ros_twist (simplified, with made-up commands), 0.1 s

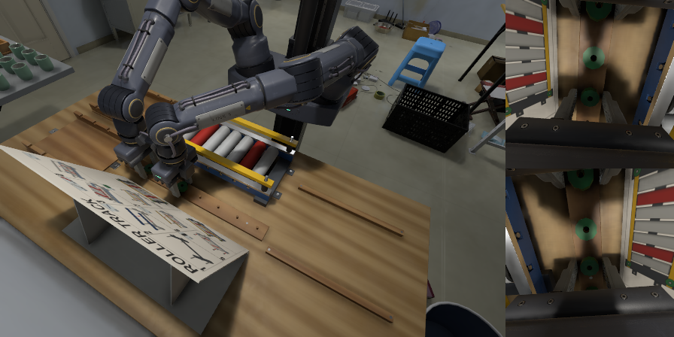R 639 -166 823, 0 0 -100, 100 3 0, 41. L 636 -46 823, 0 0 -100, -100 -2 0, 42. Camera 878 279 1372, -57 -27 -77, -50 86 7

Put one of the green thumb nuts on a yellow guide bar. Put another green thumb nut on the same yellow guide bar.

right_twist: {linear: {x: 0.000, y: 0.000, z: 0.000}, angular: {x: 0.00, y: 0.00, z: 0.00}}
right_gripper: {position: 0.002}
left_twist: {linear: {x: 0.000, y: 0.000, z: 0.000}, angular: {x: 0.00, y: 0.00, z: 0.00}}
left_gripper: {position: 0.002}
